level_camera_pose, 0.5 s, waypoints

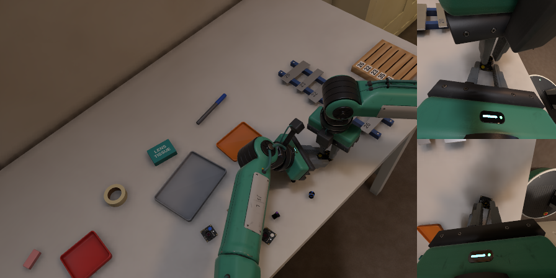R 193 829 499, 1 100 0, 72 -1 -70, 18. L 173 851 495, 77 58 27, 34 -1 -94, 31. Camera 870, -11 82 56, 99 13 0
R548707375501600500572499430018 L543713374577558527534499406031

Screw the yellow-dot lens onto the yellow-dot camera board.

R548708375501600500592499539018 L543713374577558527534499406023
